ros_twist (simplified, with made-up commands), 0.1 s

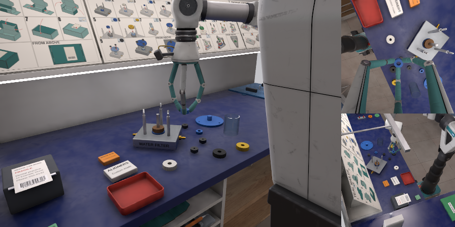R 460 -170 172, 2 -1 -100, 67 -74 1, 21, tips 0 -16 199, 15 9 199, -14 8 199. Base. Camera -56 272 408, 75 -56 -35, -60 -80 -2

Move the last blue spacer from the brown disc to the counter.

twist: {linear: {x: -0.084, y: -0.005, z: -0.241}, angular: {x: 0.00, y: 0.00, z: 0.00}}
gripper: {position: 0.007}
thumb: {thumb_x: 0.000, thumb_y: 0.000, thumb_z: 0.000}
index: {index_x: 0.000, index_y: 0.000, index_z: 0.000}
middle: {middle_x: 0.000, middle_y: 0.000, middle_z: 0.000}
cmd_vel: {linear: {x: 0.000, y: 0.000}, angular: {z: 0.00}}
